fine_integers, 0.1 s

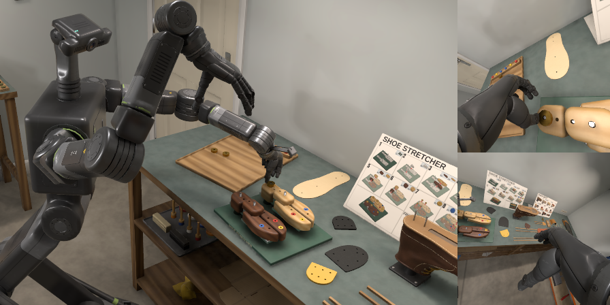R 422 -307 578, 0 0 -100, 100 0 0, 96, tips 15 -12 123, 21 106 124, 4 106 125, -13 107 122, -28 104 102. L 646 179 103, -1 1 -100, -49 -87 0, 37, tips 6 -20 124, 24 -72 126, 6 -72 125, -10 -40 66, -21 -39 60. Base. Camera 364 -1353 1022, 7 88 -47, 100 -5 6
42206,-30674,57829,-22200,-22217,26,9600,1497,-1204,12306,2111,10565,12424,396,10633,12532,-1254,10669,12163,-2815,10436,10223,64636,17941,10272,-30335,8010,102,3674,604,-2037,12383,2351,-7209,12552,594,-7212,12536,-956,-3977,6602,-2101,-3866,5985,0,0,0

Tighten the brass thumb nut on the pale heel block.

42234,-30643,57825,-22192,-22210,20,9600,1492,-1200,12307,2113,10562,12425,393,10631,12533,-1256,10666,12164,-2816,10434,10224,66010,17009,10260,-30337,7998,27,3199,1546,-2516,12374,2347,-7245,12549,591,-7279,12536,-960,-3976,6590,-2079,-3858,5989,2,-13,-3
